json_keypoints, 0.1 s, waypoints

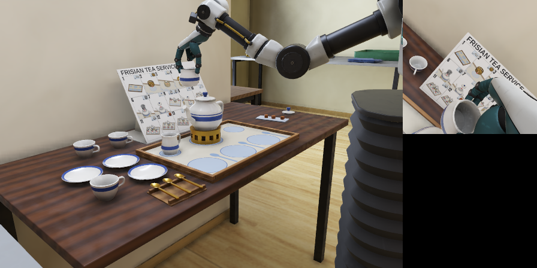R 684 -288 266, 0 0 -100, 96 -27 0, 52, tips 15 13 125, 24 80 125, 6 80 125, -10 43 56, -22 42 51. Base. Camera 257 830 396, 31 -90 -30, -95 -32 -2
{"arm": {"points": [684.1, -288.0, 386.3, 649.2, -278.2, 266.4, 718.4, -297.7, 266.2], "thumb": [15.1, 13.3, 124.5], "index": [24.1, 80.1, 125.3], "middle": [6.5, 80.3, 125.1], "ring": [-10.0, 43.1, 55.8], "little": [-22.0, 42.1, 50.7]}, "base": [0.0, 0.0, 0.000]}

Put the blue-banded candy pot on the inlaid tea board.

{"arm": {"points": [683.4, -287.2, 387.1, 656.0, -279.2, 267.1, 711.2, -295.3, 267.2], "thumb": [17.0, 37.1, 120.5], "index": [22.7, 66.9, 123.5], "middle": [6.3, 68.2, 122.4], "ring": [-10.1, 43.4, 55.7], "little": [-21.6, 42.1, 50.6]}, "base": [-9.1, -33.4, -0.024]}
